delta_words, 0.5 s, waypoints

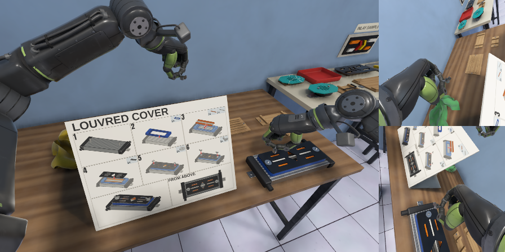R 262 407 380, -6 100 7, -90 -9 43, 0, tips 18 38 106, 20 51 108, 6 45 63, -10 43 56, -22 42 51. L -32 232 507, 7 99 15, -50 16 -85, 0, tips 18 -38 106, 20 -51 108, 6 -45 63, -10 -42 56, -22 -42 51. Base. Camera 527, 0 64 76, 100 0 0

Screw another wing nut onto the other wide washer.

R left 2t503517489i503483487m500500500r500500500l500500500 L left 2 tipaway 0t503483489i503516488m500500500r500500500l501501501 B527371568
